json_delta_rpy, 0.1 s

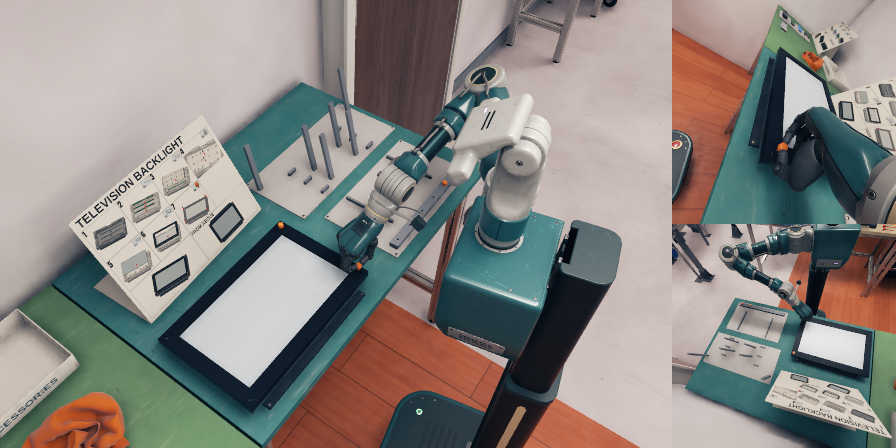R 341 -87 62, 3 7 -100, 45 89 8, 2, tips 18 34 106, 18 58 108, 6 43 67, -10 41 59, -21 41 53. Base. Camera 29 692 1205, 28 -59 -76, -91 -42 -1

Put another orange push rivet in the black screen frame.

{"arm": {"grip": 0.00}}
